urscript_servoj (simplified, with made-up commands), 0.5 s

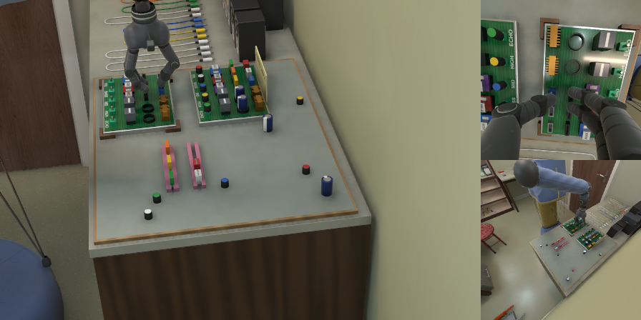R joints 110 15 -112 114 -67 9 -1, 631 56 72, 2 0 -100, -99 -16 -2, 20, tips 0 -20 174, 15 22 178, -15 22 178. Torso joints 608. Base. Camera 878 -1714 1112, -1 81 -59, 100 0 -3
servoj([1.9115, 0.2540, -1.9506, 1.9957, -1.1763, 0.1590, -0.0210])
rq_move(222)
set_thumb([0.000, -0.020, 0.174])
set_index([0.015, 0.022, 0.178])
set_middle([-0.015, 0.022, 0.178])
set_torso([0.608])
set_base([0.000, 0.000, 0.0000])

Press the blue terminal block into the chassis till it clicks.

servoj([1.9122, 0.2572, -1.9429, 1.9882, -1.1854, 0.1947, -0.0341])
rq_move(208)
set_thumb([0.000, -0.029, 0.180])
set_torso([0.606])
set_base([0.000, 0.000, 0.0002])
